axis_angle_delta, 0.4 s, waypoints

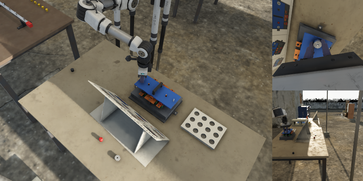R 632 282 913, 0 0 -100, -94 -34 0, 26. Base. Camera 1342 541 1839, -54 -22 -81, -42 91 3

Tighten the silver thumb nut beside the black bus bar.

position: -0.1 -0.1 0.0; rotation: -0.02 0.01 -1.00 2.3; gripper: 4.1
base: 0.0 0.0 0.0
